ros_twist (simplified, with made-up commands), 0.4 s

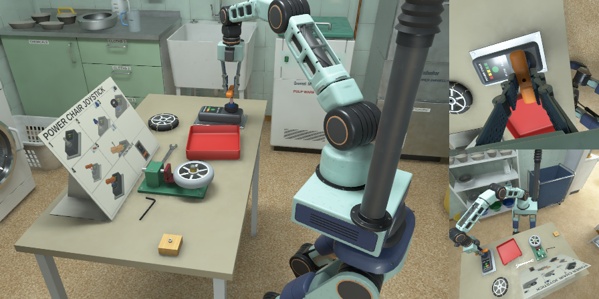R 598 -296 148, 1 2 -100, -91 -42 -1, 24. Base. Camera -188 846 712, 50 -69 -52, -82 -58 -2

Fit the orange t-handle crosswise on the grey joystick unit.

twist: {linear: {x: 0.002, y: -0.013, z: -0.010}, angular: {x: 0.00, y: 0.00, z: 0.01}}
gripper: {position: 0.014}
cmd_vel: {linear: {x: 0.000, y: 0.000}, angular: {z: 0.000}}
